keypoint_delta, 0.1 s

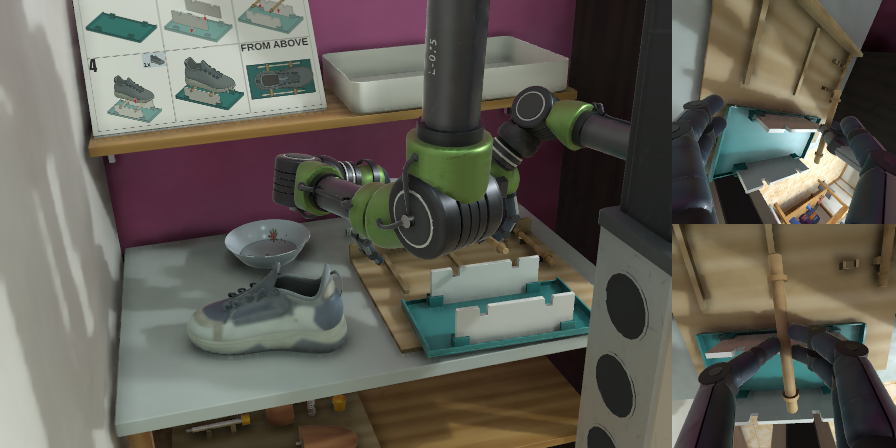R 239 571 1151, -3 99 13, 98 0 20, 5, tips 0 -11 144, 12 12 147, -12 12 146. L 83 545 1143, 51 80 32, 70 -60 39, 116, tips 0 67 145, 12 -66 147, -12 -66 147. Base. Camera 1458, -2 42 91, 100 5 0

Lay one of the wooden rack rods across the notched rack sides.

R466498452508501495497501492t500519491i500482492m500484492 L500500500497503499503497502t500500500i500500500m500500500 B500500500
